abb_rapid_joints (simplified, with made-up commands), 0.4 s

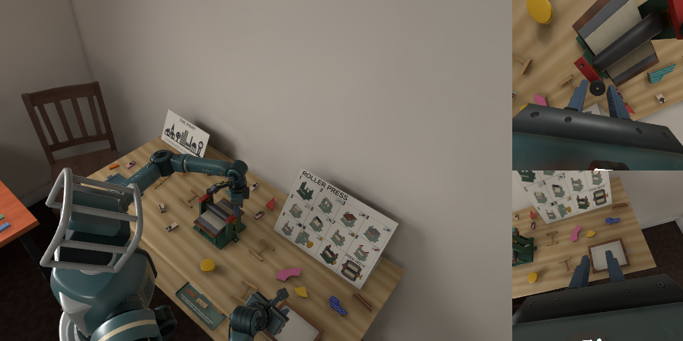R joints 90 80 -67 128 -96 69 30, 452 -274 271, 65 25 -72, 36 -93 -1, 30. L joints 89 36 -78 84 -92 101 -159, 526 190 165, 0 -1 -100, 44 90 -1, 36. Torso joints 359. Base. Camera 125 -671 1298, 35 63 -69, 90 -44 5
T_ROB_R: MoveAbsJ [90.4,80.3,-67.0,128.0,-96.2,69.0,29.9], v10, fine, tool0;
T_ROB_R: g_MoveTo 29.5;
T_ROB_L: MoveAbsJ [89.2,36.1,-77.9,83.7,-91.5,101.0,-158.7], v10, fine, tool0;
T_ROB_L: g_MoveTo 36.0;
Set_torso [358.6];
Set_base [0.0,0.0,0.0];

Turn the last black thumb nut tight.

T_ROB_R: MoveAbsJ [90.1,80.4,-67.2,128.2,-96.4,68.8,30.0], v10, fine, tool0;
T_ROB_L: MoveAbsJ [88.9,36.1,-78.0,83.9,-91.8,100.8,-130.1], v10, fine, tool0;
T_ROB_L: g_MoveTo 36.6;
Set_torso [360.3];
Set_base [-0.1,0.0,0.0];
